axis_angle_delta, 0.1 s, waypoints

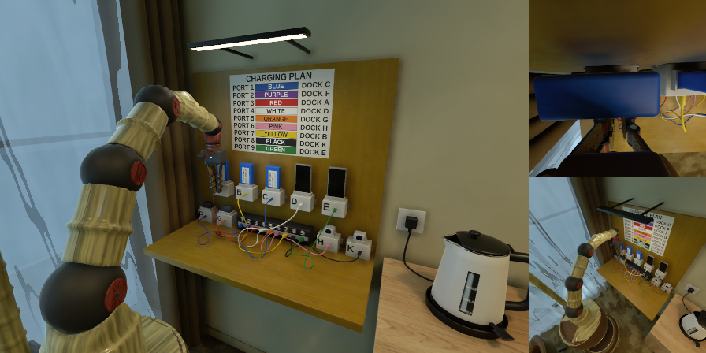R 728 216 197, 5 -1 -100, -2 -100 0, 9. Base. Camera -181 -457 552, 87 42 -26, 43 -90 0

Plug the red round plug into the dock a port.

position: 0.3 -0.1 0.0; rotation: -0.34 -0.59 0.73 0.3; gripper: 1.8
base: 0.0 -0.1 0.0
